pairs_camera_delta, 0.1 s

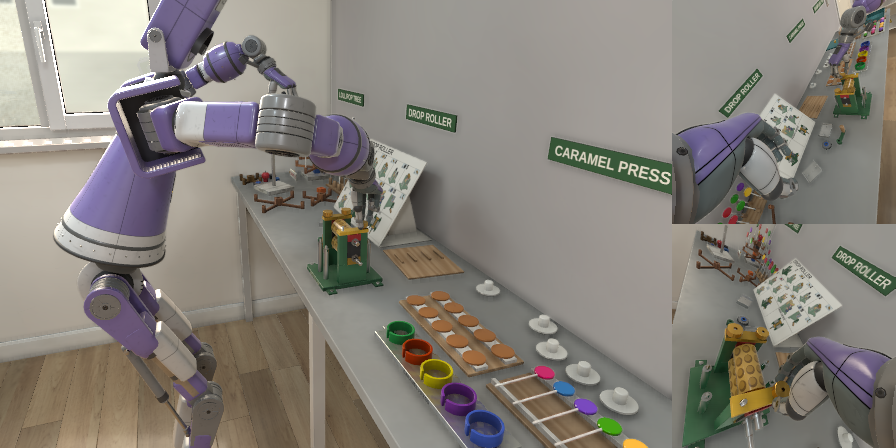R 68 -5 1211, -1 94 35, 38 -32 87, 19, tips 14 30 124, 25 63 125, 6 64 125, -10 41 57. L -176 -377 1576, -1 94 35, -94 -13 31, 34, tips 15 -22 124, 24 -71 125, 6 -71 125, -10 -40 66. Base. Camera 592, 1 -94 -35

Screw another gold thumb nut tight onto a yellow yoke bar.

R: position x=-1 y=+0 z=-1 rotation rx=-0.1 ry=+15.9 rz=+5.9 grip=-15 thumb thumb_x=+3 thumb_y=+17 thumb_z=-5 index index_x=-2 index_y=-9 index_z=-3 middle middle_x=+0 middle_y=-9 middle_z=-4 ring ring_x=+0 ring_y=+0 ring_z=+0 | L: position x=+0 y=+0 z=+0 thumb thumb_x=+0 thumb_y=+0 thumb_z=+0 index index_x=+0 index_y=+0 index_z=+0 middle middle_x=+0 middle_y=-1 middle_z=+0 ring ring_x=+0 ring_y=+0 ring_z=-1 | base forward=+0 left=+0 turn_left=+0.0
